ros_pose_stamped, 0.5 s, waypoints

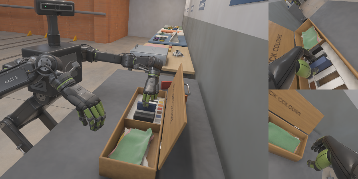R 484 -386 1009, 16 0 -99, 99 0 16, 37, tips 15 21 124, 21 73 126, 4 73 125, -13 73 121, -28 75 110. L 563 33 902, 0 2 -100, -12 99 2, 14, tips 15 -32 124, 24 -61 126, 7 -61 125, -10 -43 56, -22 -42 51. Base. Camera 759 -832 1357, -27 88 -39, 94 33 7
right_pose: {position: {x: 0.4843, y: -0.3856, z: 1.0093}, orientation: {x: 0.706, y: 0.703, z: 0.058, w: 0.058}}
right_gripper: {position: 0.0371}
right_thumb: {thumb_x: 0.0147, thumb_y: 0.0208, thumb_z: 0.1245}
right_index: {index_x: 0.0209, index_y: 0.0730, index_z: 0.1257}
right_middle: {middle_x: 0.0044, middle_y: 0.0727, middle_z: 0.1252}
right_ring: {ring_x: -0.0125, ring_y: 0.0733, ring_z: 0.1215}
right_little: {little_x: -0.0278, little_y: 0.0753, little_z: 0.1095}
left_pose: {position: {x: 0.5635, y: 0.0329, z: 0.9023}, orientation: {x: -0.059, y: 0.998, z: 0.012, w: 0.002}}
left_gripper: {position: 0.0144}
left_thumb: {thumb_x: 0.0150, thumb_y: -0.0317, thumb_z: 0.1244}
left_index: {index_x: 0.0238, index_y: -0.0609, index_z: 0.1256}
left_middle: {middle_x: 0.0065, middle_y: -0.0612, middle_z: 0.1250}
left_ring: {ring_x: -0.0099, ring_y: -0.0429, ring_z: 0.0559}
left_little: {little_x: -0.0217, little_y: -0.0416, little_z: 0.0510}
base: {forward: 0.0000, left: 0.0000, turn_left: 0.000}

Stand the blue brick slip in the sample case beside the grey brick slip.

right_pose: {position: {x: 0.4843, y: -0.3857, z: 1.0093}, orientation: {x: 0.706, y: 0.703, z: 0.058, w: 0.059}}
right_gripper: {position: 0.0369}
right_thumb: {thumb_x: 0.0149, thumb_y: 0.0209, thumb_z: 0.1245}
right_index: {index_x: 0.0208, index_y: 0.0731, index_z: 0.1256}
right_middle: {middle_x: 0.0044, middle_y: 0.0727, middle_z: 0.1251}
right_little: {little_x: -0.0270, little_y: 0.0748, little_z: 0.1095}
left_pose: {position: {x: 0.5633, y: 0.0333, z: 0.8902}, orientation: {x: -0.059, y: 0.998, z: 0.012, w: 0.002}}
left_gripper: {position: 0.0000}
left_thumb: {thumb_x: 0.0181, thumb_y: -0.0574, thumb_z: 0.1147}
left_index: {index_x: 0.0220, index_y: -0.0473, index_z: 0.1207}
left_middle: {middle_x: 0.0053, middle_y: -0.0495, middle_z: 0.1200}
left_ring: {ring_x: -0.0100, ring_y: -0.0432, ring_z: 0.0557}
left_little: {little_x: -0.0211, little_y: -0.0408, little_z: 0.0517}
base: {forward: 0.0001, left: -0.0001, turn_left: 0.000}
